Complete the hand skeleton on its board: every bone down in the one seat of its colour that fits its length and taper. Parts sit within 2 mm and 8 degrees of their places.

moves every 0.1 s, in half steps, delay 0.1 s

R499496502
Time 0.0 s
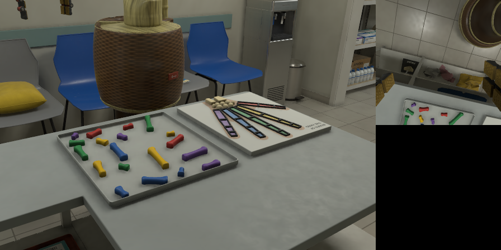C523 R393540555500600501563499577132e437413629

B503496500
R501498504 B509485500
B518472500
B524461500
B527456500
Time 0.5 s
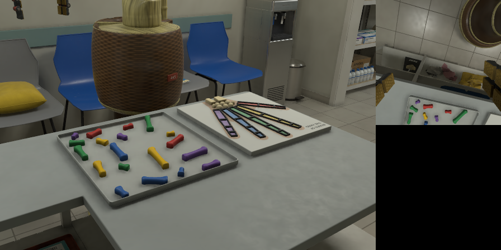C523 R392540544500600500563500577132e435413616

B526458500
B522466500
B514478500
hold
hold
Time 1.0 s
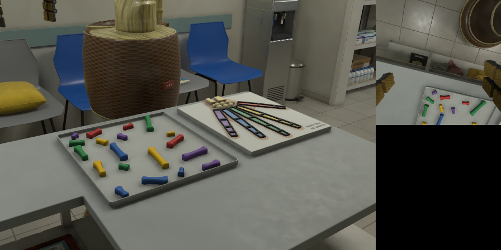C523 R390540525500600501563499577132e434412601

R498494507
hold
hold
hold
hold
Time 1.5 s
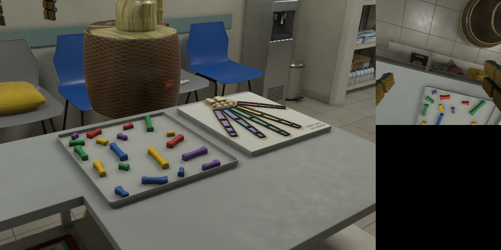C523 R389540525500600501563499577132e433413599

hold
hold
hold
R509502495500500500460
R522508490500502500460
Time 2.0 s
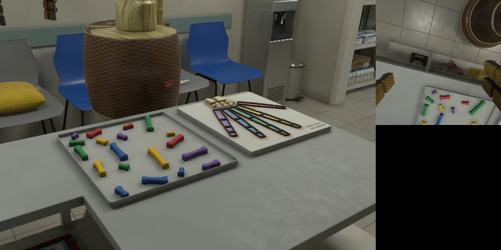C523 R390540525500600501563499577132e434413599

R544518478500504500460
R564526468
R582534457500504500500
R590540451498506499460
R594542448498506499460
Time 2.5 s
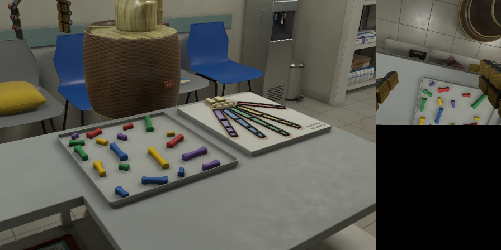C523 R407548515500600502567499574115e437416592

R594542448498506499460
R594540450498506499460
R594540450497506497460
R594540450497504497468
R592540449498504499500
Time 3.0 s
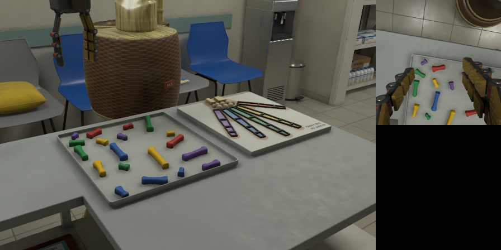C523 R432560501500600501571499571069e444422578

R594540448498506499500
R594540450498506499500
R594540450498506499500
R594542448497506497500
R594542448497506497500
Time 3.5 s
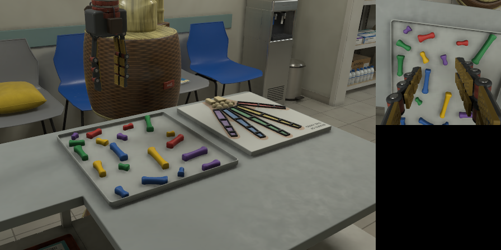C523 R456572486499600501574500567055e454432563

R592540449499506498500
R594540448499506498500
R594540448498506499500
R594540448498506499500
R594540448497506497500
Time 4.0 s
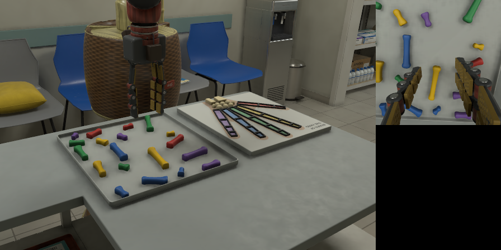C523 R481584472499600502578500562055e467446549

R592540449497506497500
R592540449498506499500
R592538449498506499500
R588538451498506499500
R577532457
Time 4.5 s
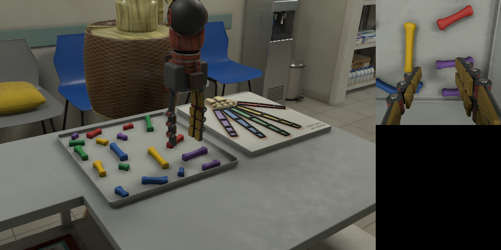C523 R505595458499600501582500558055e480464539

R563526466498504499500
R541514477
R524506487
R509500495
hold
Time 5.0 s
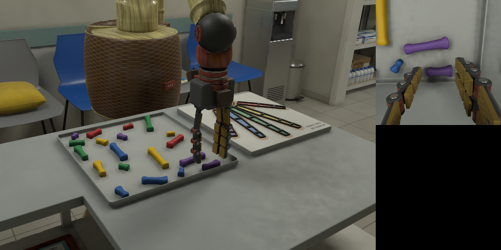C523 R515600452499600501583500556055e486474535

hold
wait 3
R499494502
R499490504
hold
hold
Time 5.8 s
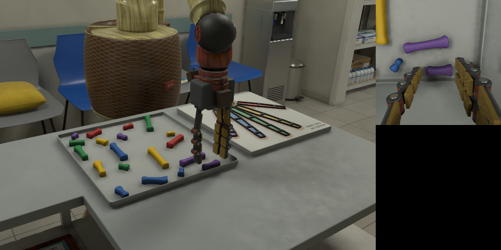C523 R515600452500600501583500556055e486473535

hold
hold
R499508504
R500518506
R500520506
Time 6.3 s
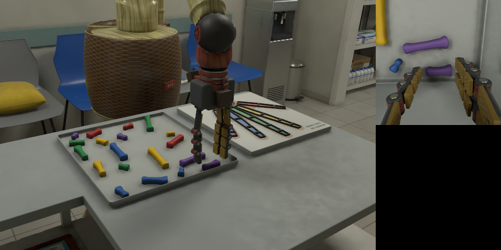C523 R515602452500600501583500556055e486475535

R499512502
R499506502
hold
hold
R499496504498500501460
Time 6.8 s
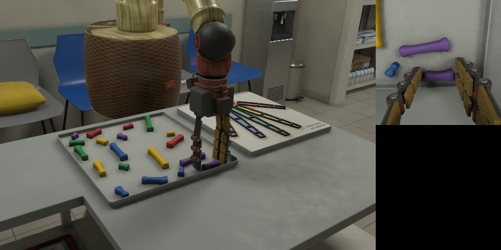C523 R515604452500600500583500556055e486476534

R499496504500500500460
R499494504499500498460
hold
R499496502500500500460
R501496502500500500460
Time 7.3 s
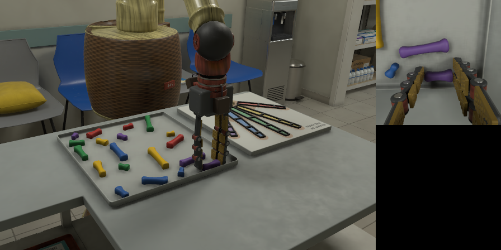C523 R515604452500600500583500556046e486476534

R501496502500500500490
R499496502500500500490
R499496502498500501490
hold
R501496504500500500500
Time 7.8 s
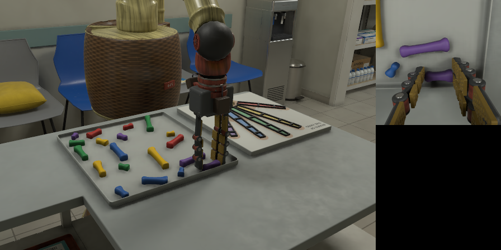C523 R515604452500600500583500556045e486475534

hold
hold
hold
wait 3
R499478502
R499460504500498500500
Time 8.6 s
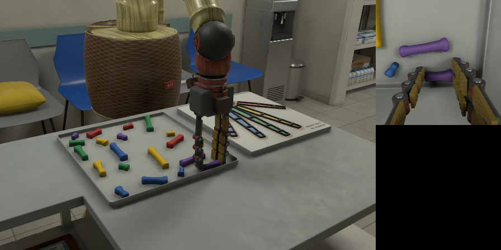C523 R515604452500600500583500556045e486475535

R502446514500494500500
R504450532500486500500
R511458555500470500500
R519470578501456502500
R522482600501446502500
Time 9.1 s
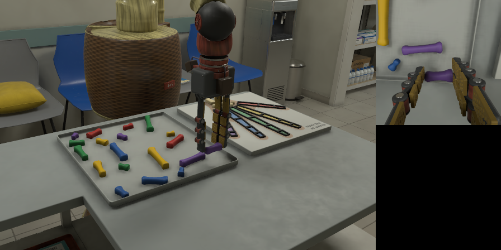C523 R517593460501600500572500569045e486462542

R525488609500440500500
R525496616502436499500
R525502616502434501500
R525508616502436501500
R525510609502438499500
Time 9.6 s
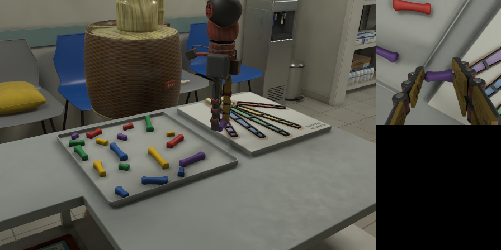C523 R524593489500600499524501597045e490449557

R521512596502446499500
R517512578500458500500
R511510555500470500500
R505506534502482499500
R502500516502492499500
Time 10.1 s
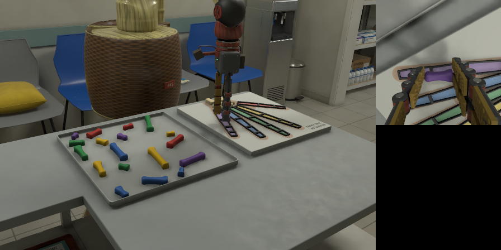C523 R529596509500600499484501599045e494445564

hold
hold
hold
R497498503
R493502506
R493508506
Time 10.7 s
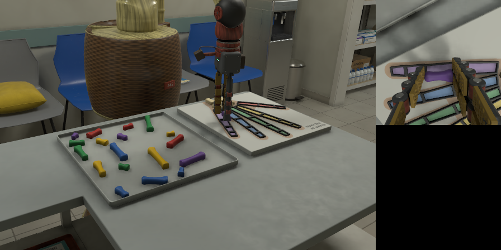C523 R529597510500600500482500598045e494445564

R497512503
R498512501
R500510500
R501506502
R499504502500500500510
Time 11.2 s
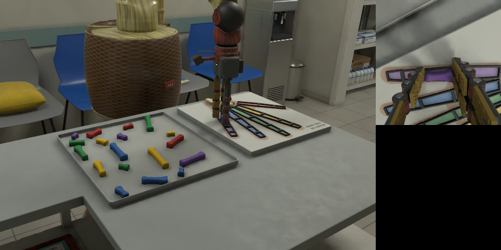C523 R528601510500600500482500598045e495447563

R499500502500500500508
hold
hold
hold
hold
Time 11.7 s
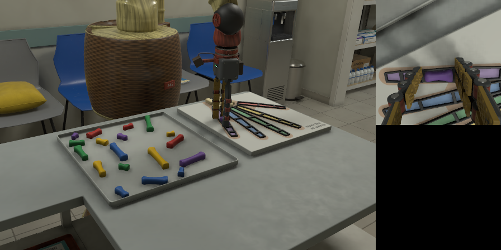C523 R528601511500600501482499598054e495448563

hold
hold
R499484502
R498470501500500500467
R489462497500504500500
R477464492500508500500
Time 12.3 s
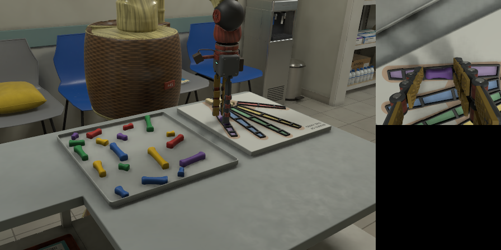C523 R527597510500600500483500599043e493445564

R455470479500516500500
R435478466500524500500
R416486456500532500500
R407492453500536500500
R402496450498536501500
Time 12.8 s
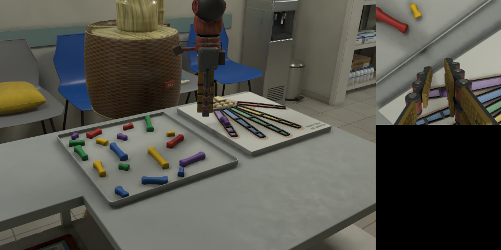C523 R510592501501600501507499600020e482442561

R402496450499536502500
R404496449501536502500
R404496449500536500500
R404498451498536501500
R404496451499536502500
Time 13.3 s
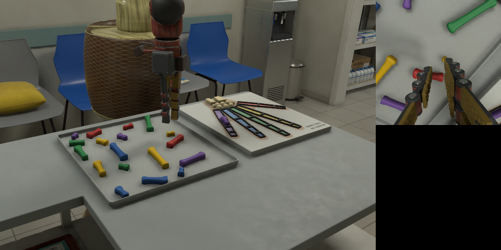C523 R487592489501600501536499593020e471443555

R404496451499536502500
R404496449499536502500
R402502452499538502500
R404506449498538501500
R405514453498536501500
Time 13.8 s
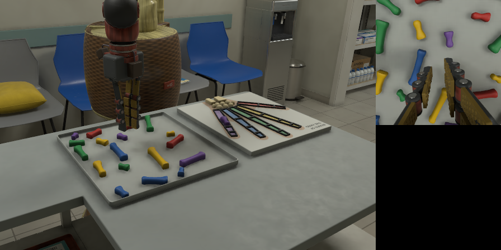C523 R458593474501600500567499574020e455449547

R407520454499534502500
R421520459499530502500
R437520467498524501500
R457514478498516501500
R473510491499510502500
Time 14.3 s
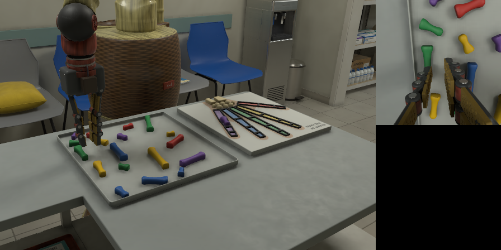C523 R439599464501600500583499555020e445458540

R489502497
hold
hold
R499496502500500500500
R499496502
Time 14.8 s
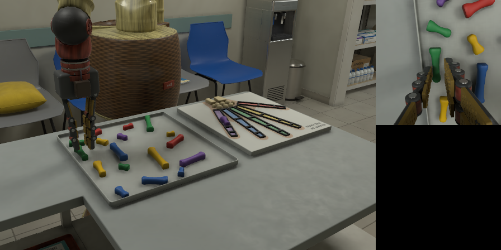C523 R438600463500600500584500554020e444459540

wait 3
R501496504
hold
hold
R501496502
hold
hold
R501496504500508500540
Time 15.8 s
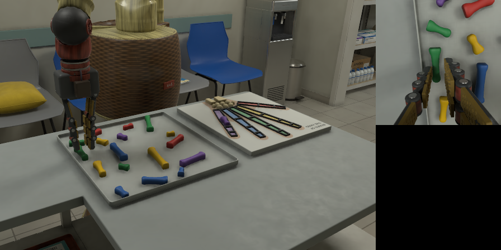C523 R438600463500600500584500554020e444459540

R501496504500518500540
R499496504500534500540
R499496504499548498540
R499496504499562498540
R499496504500570500540
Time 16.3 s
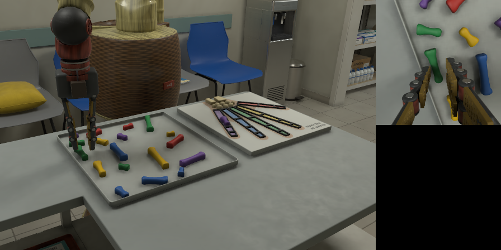C523 R438600463500600500598499521033e444459540

R499496504500572500538
R501496504500572500500
R502496506500574500500
R500496506500574500500
R500496506498572501500
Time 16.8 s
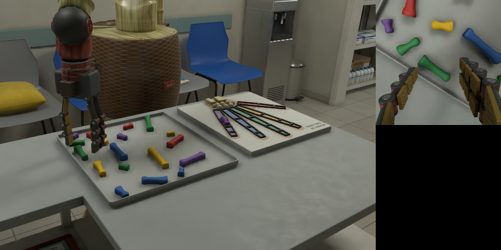C523 R438600464500600500590500456071e444459540

R499496504498570499500
R501496504499562498500
R499496504500550500500
R499498504500534500500
R501498504500520500500
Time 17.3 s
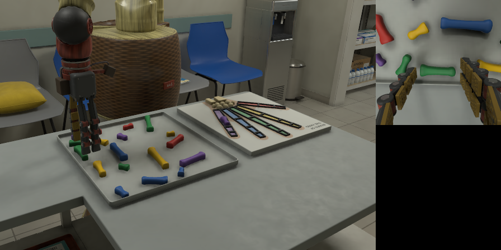C523 R438600464500600500557500418071e444458540

hold
R501496502500502500500
hold
hold
R499506502
R499514502
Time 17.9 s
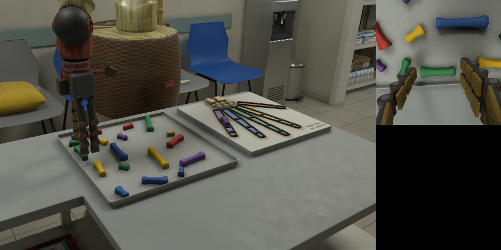C523 R438601464500600500553500415071e444459540

R499518502
R500512500
R501506502
hold
hold
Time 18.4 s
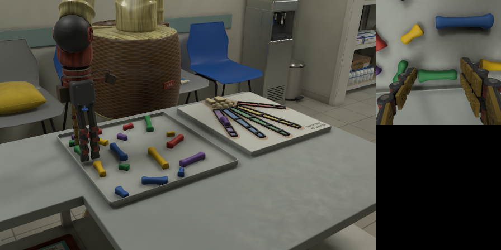C523 R438604464500600500553500415071e444462539

R499496504500500500460
R499496504500500500460
R499496502500500500460
hold
R501496502500500500460
R501496502500500500460
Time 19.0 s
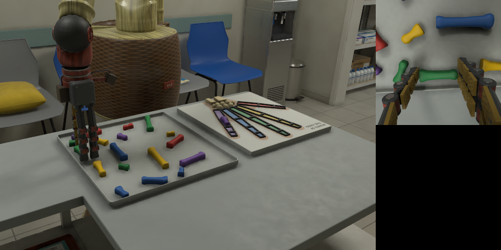C523 R438604464500600500553500415063e444462539

R501496502498500501490
R499496504498500501490
R499496504500500500490
hold
hold
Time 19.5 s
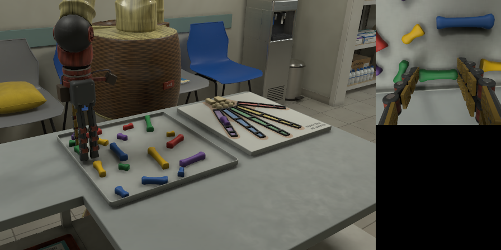C523 R438604464500600500553500415062e444461539

hold
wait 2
R501478502
R503460503
R510448508
R523450515
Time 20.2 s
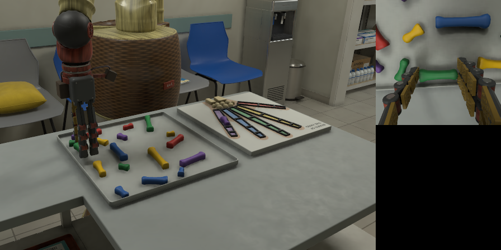C523 R438600464500600500553500415062e445457541

R547458523
R569470533
R590484542
R599488546499498498500
R602492549
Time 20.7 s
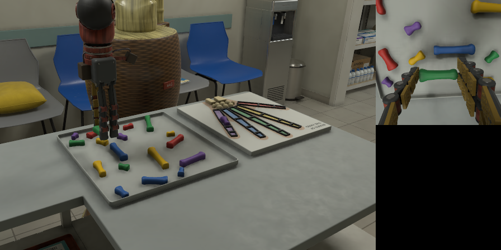C523 R455592471499600500553500415062e455449548

R602496549
R604496549
R604496549
R604496549
R603498551501498498500
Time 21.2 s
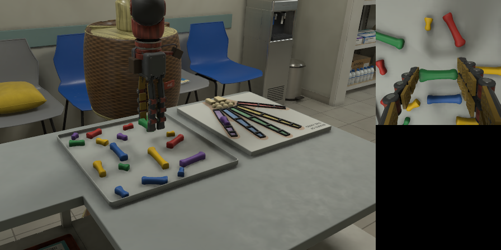C523 R480592482499600499554500416062e467445553

R604496549
R604496549
R604496549
R604496549
R604496549
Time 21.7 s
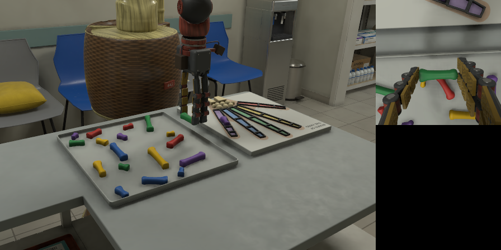C523 R510592496499600500555500416062e484444560

R604496549
R602500549501498498500
R602502549
R602508549
R599510546
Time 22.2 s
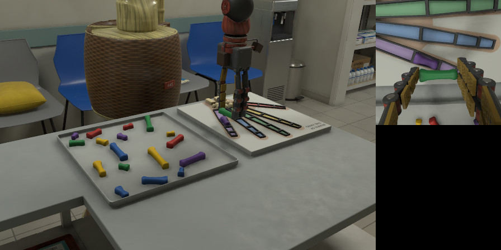C523 R538593508499600500555500417062e499446566

R586512541
R569510533
R545508523
R526506514
hold
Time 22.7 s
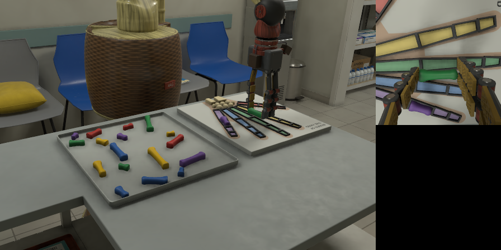C523 R557596516499600500556500417062e509450569

R501498502
hold
hold
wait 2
R498498499
R495498497
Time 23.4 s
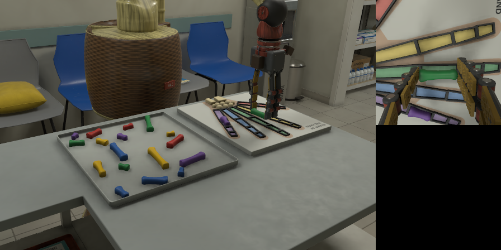C523 R558597516500600500555500417062e509451569

hold
hold
hold
R499506502
R501514504500498500500
R499518504
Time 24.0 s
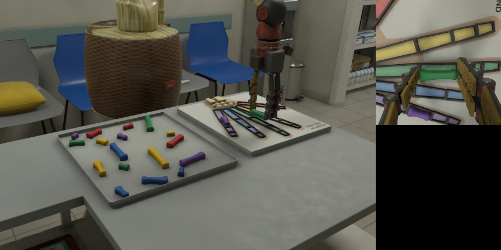C523 R557598516500600500556500417062e509452568

R499512502
R498508501
R498506501500500500510
R498502501500500500508
hold
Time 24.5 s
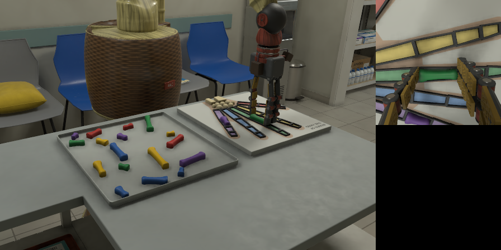C523 R558601516500600500556500417062e510454567

hold
hold
hold
hold
hold
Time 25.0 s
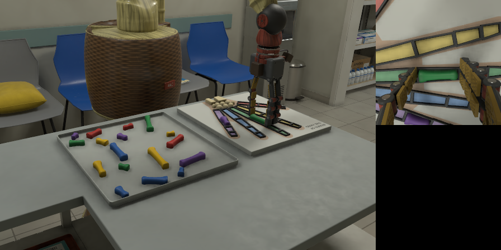C523 R558602516500600500556500417070e510454567

R499482502
R496470501500500500460
R487460497500498500460
R472464495500496500460
R451470488500492500500
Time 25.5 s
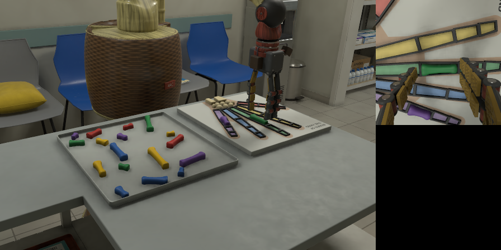C523 R555595516500600500557500418070e507449569

R429480484500488500500
R409486479500484500460
R398490475500482500463
R392494475501482502500
R392498477499482502500
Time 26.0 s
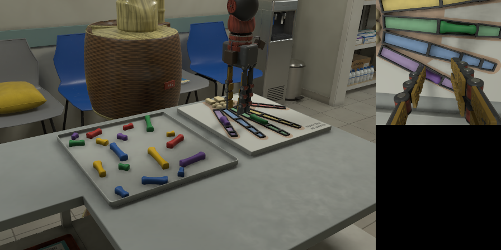C523 R532592510501600500568500427032e494443567

R394498477499480502500
R394496477499480502500
R394496475501482502500
R392498477501482502500
R392498477499480502500
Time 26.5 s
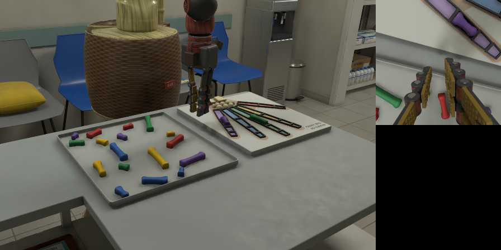C523 R507593505501600501579500439022e482441564

R394496477499480502500
R394496477499482502500
R394496477499482502500
R394496477499480502500
R394496477501480502500
